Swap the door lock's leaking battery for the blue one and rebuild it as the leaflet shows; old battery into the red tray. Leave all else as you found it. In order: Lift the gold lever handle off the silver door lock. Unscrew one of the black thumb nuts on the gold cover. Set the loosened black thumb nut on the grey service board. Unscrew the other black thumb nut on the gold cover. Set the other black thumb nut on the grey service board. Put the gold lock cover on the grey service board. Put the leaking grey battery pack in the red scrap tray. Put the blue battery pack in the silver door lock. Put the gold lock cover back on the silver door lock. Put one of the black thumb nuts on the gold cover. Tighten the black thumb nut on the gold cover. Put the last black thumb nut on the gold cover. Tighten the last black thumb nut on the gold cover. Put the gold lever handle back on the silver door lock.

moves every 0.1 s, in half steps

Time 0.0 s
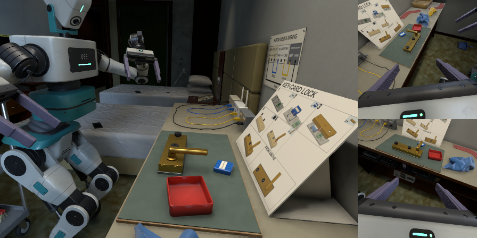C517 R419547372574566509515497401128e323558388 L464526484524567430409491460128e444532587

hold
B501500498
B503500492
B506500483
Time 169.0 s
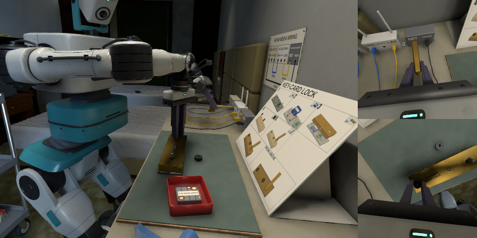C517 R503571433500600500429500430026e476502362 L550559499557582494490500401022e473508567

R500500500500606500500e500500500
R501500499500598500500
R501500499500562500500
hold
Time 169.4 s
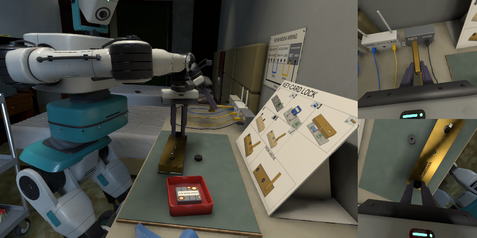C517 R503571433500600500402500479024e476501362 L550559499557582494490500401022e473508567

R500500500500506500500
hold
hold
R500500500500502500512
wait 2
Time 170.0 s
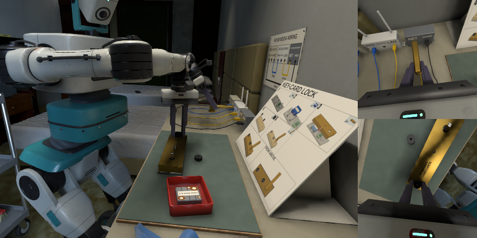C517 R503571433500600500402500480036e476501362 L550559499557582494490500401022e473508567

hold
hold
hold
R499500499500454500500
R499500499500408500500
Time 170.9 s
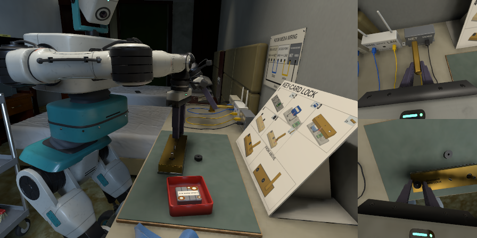C517 R503571432500600500471500404036e476503362 L550559499557582494490500401022e473508567

R500500500500390500500
R499500501500392500500
R500500500500392500500
R500500500500390500500
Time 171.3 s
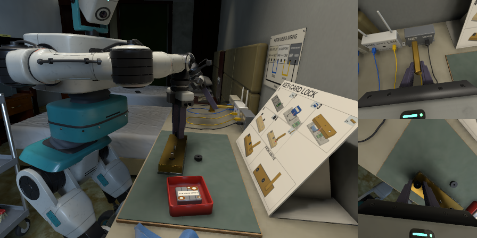C517 R503571433500600500552500414036e476503362 L550559499557582494490500401022e473508567

R500500500500392500500
R500500500500392500500
R500500500500390500500
R500496500500396500500
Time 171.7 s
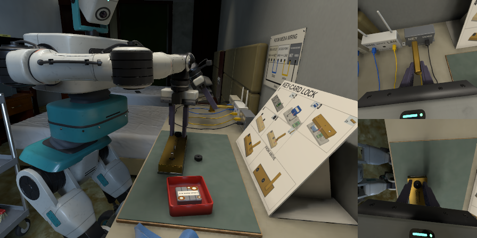C517 R503571433500600499598500481036e476504363 L550559499557582494490500401022e473508567

R500482500500430500500
R501466499500462500506
R506460486500472500500
R513464472500468500500
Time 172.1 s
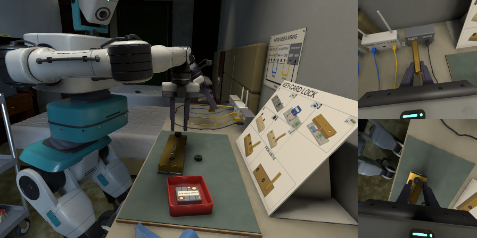C517 R504564431500600500599500515037e476501362 L550559499557582494490500401022e473508567

R522480459501466501500
R530494444500466500500
R533502438500464500500
R533502438500464500500
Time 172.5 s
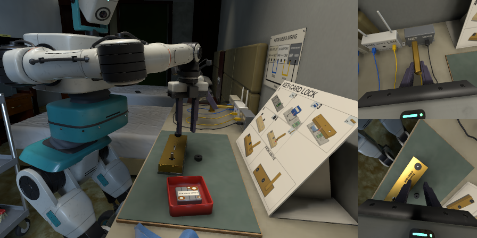C517 R511563418500600500591500541042e473501354 L550559499557582494490500401022e473508567

R533502438500466500500
R532504439500464500500
R530506441497464500500
R527512446497464500500
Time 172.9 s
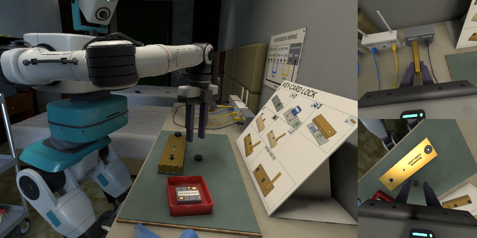C517 R518564405500600500577500564042e471502348 L550559499557582494490500401022e473508567

R519528464500466500500
R510542481500470500500
R505532493499480499500
R501516499499490499500
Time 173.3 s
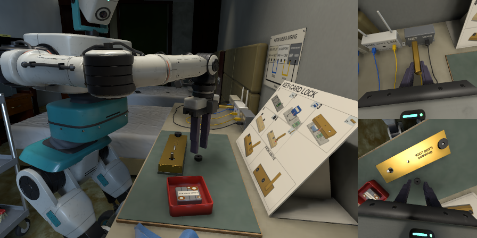C517 R520570401500600500563500578042e470506346 L550559499557582494490500401022e473508567

hold
R500502500
hold
hold
R500516500
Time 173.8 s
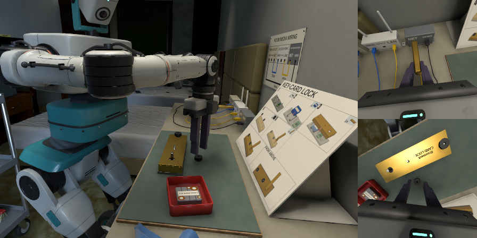C517 R520571401500600500563500578042e470506346 L550559499557582494490500401022e473508567

R500534500
R499538499
R500530500
R500516500
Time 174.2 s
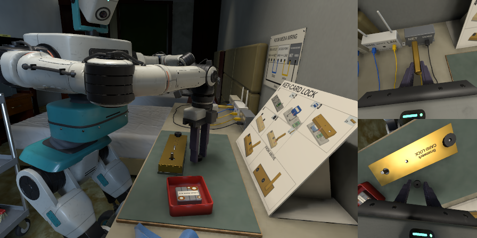C517 R520579401500600500563500578042e470510346 L550559499557582494490500401022e473508567

R500506500
hold
R500500500500500500474
hold
hold
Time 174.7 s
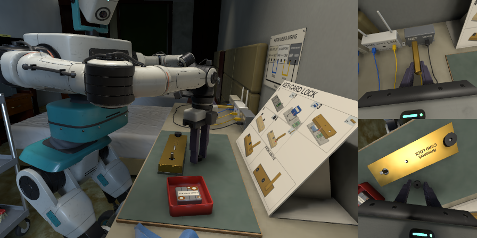C517 R520579401500600500563500578039e470510346 L550559499557582494490500401022e473508567

hold
hold
hold
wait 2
R500490500500492500500
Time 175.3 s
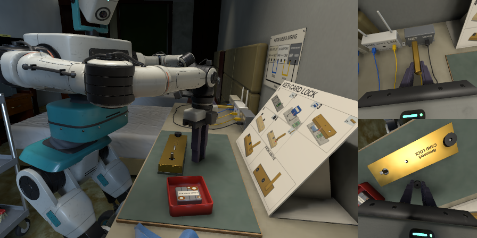C517 R520579401500600500562500579025e470510346 L550559499557582494490500401022e473508567

R500480500500484500500
R500468500501476501500
R500462500501470501500
R500460500500468500500
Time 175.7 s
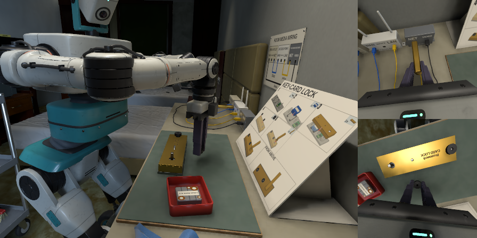C517 R520571401500600500545500589025e470507346 L550559499557582494490500401022e473508567

R494462500500466500500
R490468504500466500500
R484476503500468500500
R476486506499466501500
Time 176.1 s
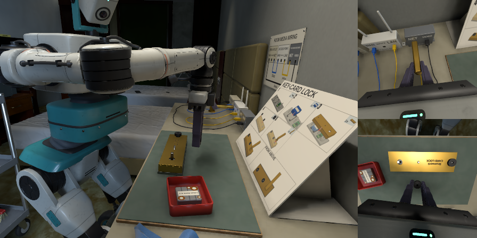C517 R517565402500600500521500598025e469504345 L550559499557582494490500401022e473508567

R468492510500466500500
R462498512500466500500
R461502511500468500500
R461504511501468501500
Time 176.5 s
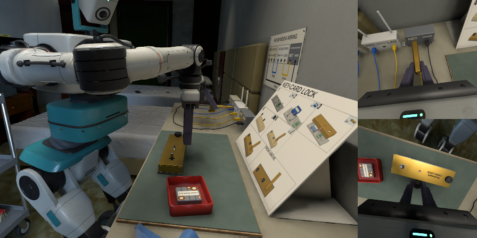C517 R509565404501600500495500600025e468504342 L550559499557582494490500401022e473508567

R464504511500470503500
R477504507499482501500
R490502504500492500500
hold
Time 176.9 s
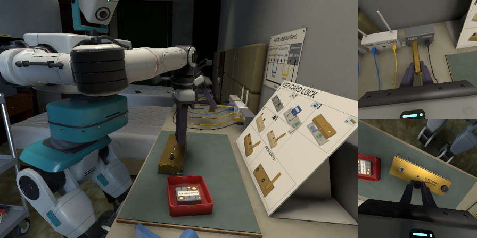C517 R505565406500600500482500598025e467504341 L550559499557582494490500401022e473508567

hold
hold
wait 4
R483502496
R469504495
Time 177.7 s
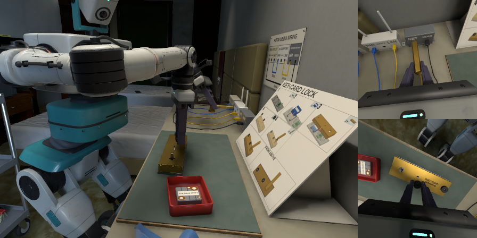C517 R503566405500600500482500598025e466504340 L550559499557582494490500401022e473508567

R476506494
R490510498
R497512500
R500510500
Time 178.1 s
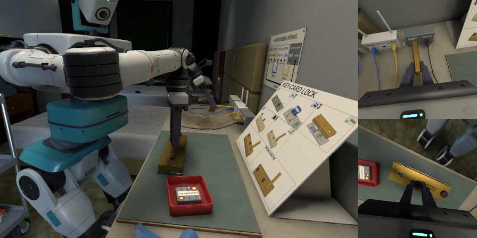C517 R500568405500600500482500598025e465505338 L550559499557582494490500401022e473508567

R500512500
R500514500
R500510500
hold
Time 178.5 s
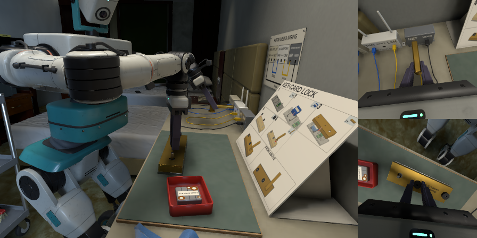C517 R500570405500600500482500598025e465507338 L550559499557582494490500401022e473508567

R500500500
hold
R500500500500506500500
R500500500500542500500
R500500500500582500500
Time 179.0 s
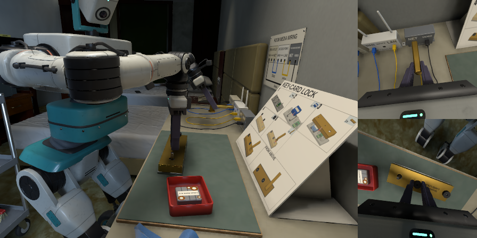C517 R500570405500600500496500600025e465507338 L550559499557582494490500401022e473508567

R500500500500598500500
R500500500500600500500
R500500500500600500500
R500500500500600500500
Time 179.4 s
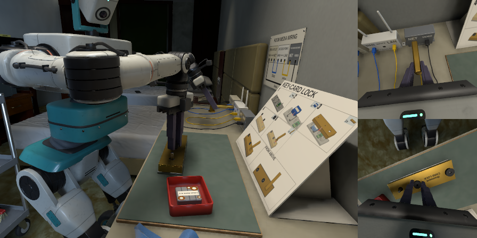C517 R500570405500600500566500575025e465507338 L550559499557582494490500401022e473508567

R500500500500600500500e500492500
R500500500500602500500
R500500500500602500500
R500500500500600500500
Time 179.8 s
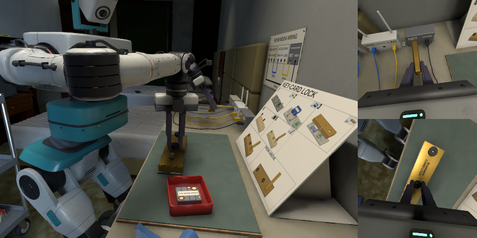C517 R500570405500600500600500507025e465506338 L550559499557582494490500401022e473507567

R500500500500600500500
R500500500500602500500
R500500500500602500500
R500500500500600500500
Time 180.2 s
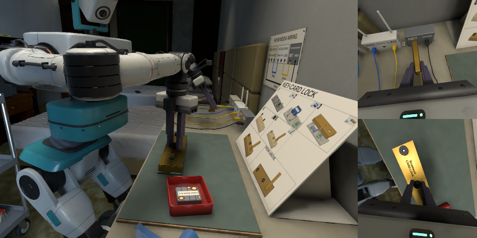C517 R500570405500600500576500435025e465506338 L550559499557582494490500401022e473507567

R500500500500600500500
R500500500500600500500
R500500500500600500500
R500500500500602500500e499490499
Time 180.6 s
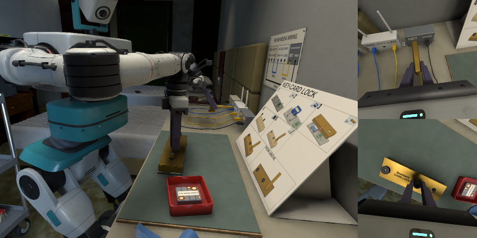C517 R500570405500600500510500400025e465505338 L550559499557582494490500401022e473507567

R500500500500602500500
R500500500500600500500
R500500500500600500500
R500500500500602500500
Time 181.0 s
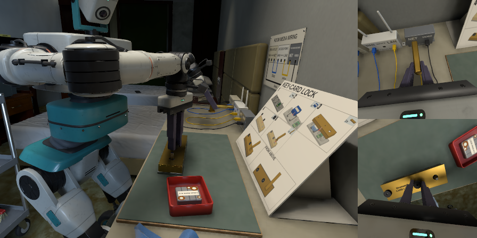C517 R500570405500600500437500422025e465504338 L550559499557582494490500401022e473508567

R500500500500602500500
R500500500500600500500
R500500500500600500500
R500500500500594500510
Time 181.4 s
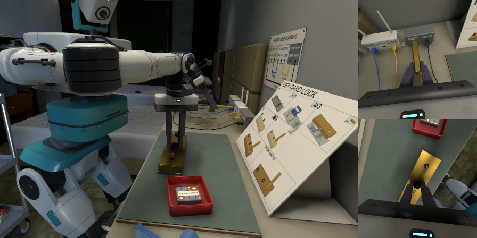C517 R500570405500600500401500488025e465504338 L550559499557582494490500401022e473508567

R500500500500558500508
R500500500500520500500
hold
R500500500500492500500
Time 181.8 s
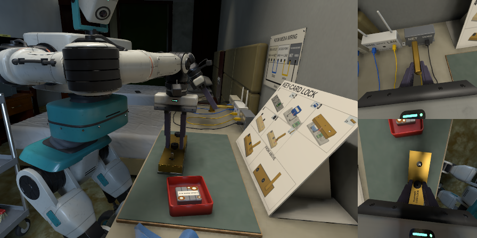C517 R500570405500600500401500515033e465504338 L550559499557582494490500401022e473508567

R500500500500454500500
R500500500500412500500
R500500500500394500500
R500500500500392500500
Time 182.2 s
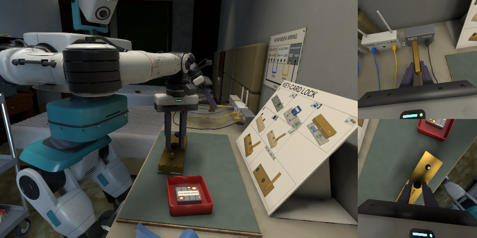C517 R500570405500600500408500460033e465504338 L550559499557582494490500401022e473508567

R500500500500390500500
R500500500500390500500
R499500499500392500500
R499500499500392500500
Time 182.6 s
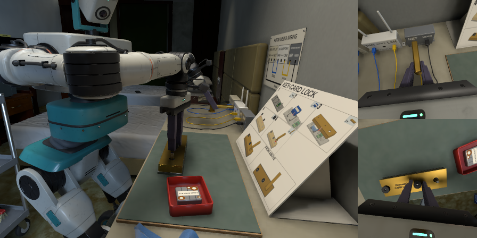C517 R500570405500600500468500405033e465505338 L550559499557582494490500401022e473508567

R500500500500392500500
R500500500500390500500
R500500500500390500500
R500500500500392500500
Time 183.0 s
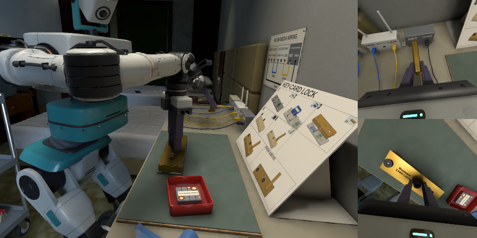C517 R500570404500600500549500413033e465506338 L550559499557582494490500401022e473508567

R500500500500392500500e500498500
R499500501500390500500
R500500500500390500500
R500500500500392500500
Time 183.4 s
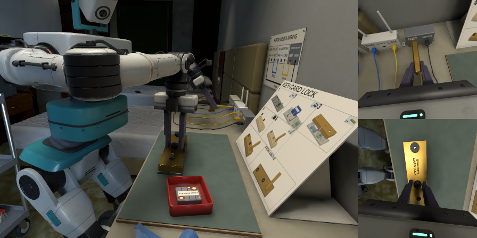C517 R500570405500600500598500479033e465506338 L550559499557582494490500401022e473507567

R500500500500392500500
R500500500500392500500
R500500500500392500500
R500500500500390500500
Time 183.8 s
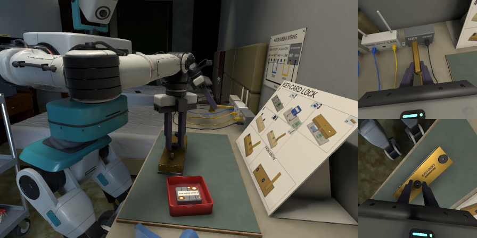C517 R500570405501600500582500558033e465506338 L550559499557582494490500401022e473507567

R500500500499390501500
R500500500499392501500
R500500500500392500500
R500500500500392500487
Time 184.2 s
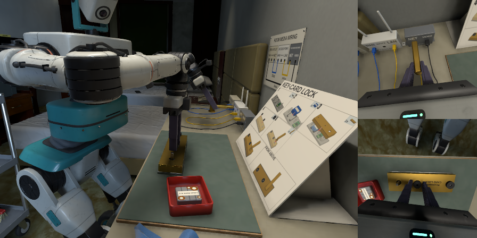C517 R500570405500600500512500599033e465507338 L550559499557582494490500401022e473507567

R500500500500390500500
R500500500500398500500
R500500500500438500500
hold
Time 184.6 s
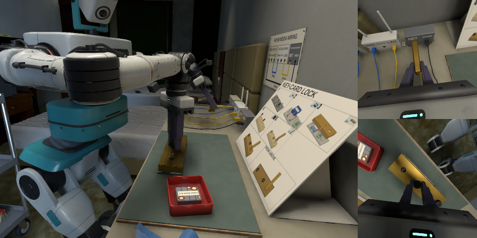C517 R500570405500600500446500584026e465507338 L550559499557582494490500401022e473507567

hold
R500500500500500500490
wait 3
R500500500500546500500
R500500500500592500500e500492503
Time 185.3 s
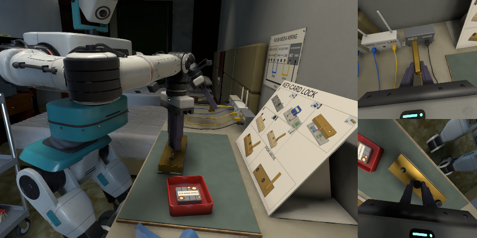C517 R500570405500600500458500591025e465507338 L550559499557582494490500401022e473507567

R500500500500608500500
R500500500500610500500
R500500500500608500500
R500500500500608500500
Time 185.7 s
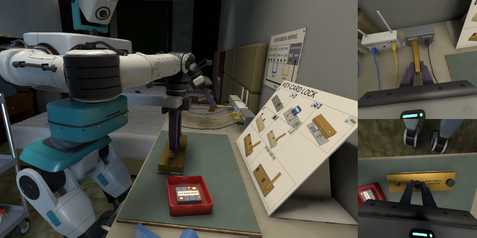C517 R500570405500600500538500592025e465506338 L550559499557582494490500401022e473508567

R500500500500610500500
R500500500500610500500
R500500500500608500500
R500500500500608500500
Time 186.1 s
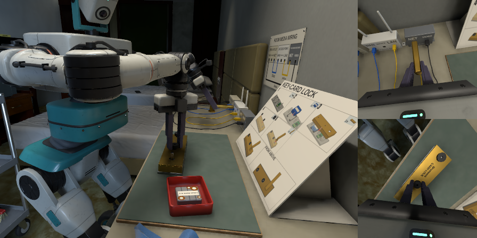C517 R500570405500600500594500533025e465506338 L550559499557582494490500401022e473508567

R500500500500610500500
R500500500500610500500
R500500500500608500500
R500500500500608500500e500494500
